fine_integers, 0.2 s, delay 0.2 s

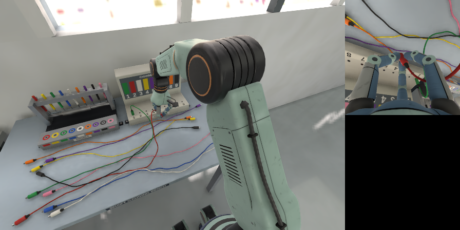R 526 23 106, -3 8 -100, 11 99 7, 10, tips 0 -14 145, 12 5 144, -11 6 145. Base. Camera 47 177 631, 62 -29 -73, -42 -91 0
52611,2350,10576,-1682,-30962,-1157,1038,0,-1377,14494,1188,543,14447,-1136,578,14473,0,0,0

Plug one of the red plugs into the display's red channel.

59703,8784,10836,-2032,-30693,-5100,0,0,-17,13731,-554,-303,13402,694,-422,13330,1,-6,-2
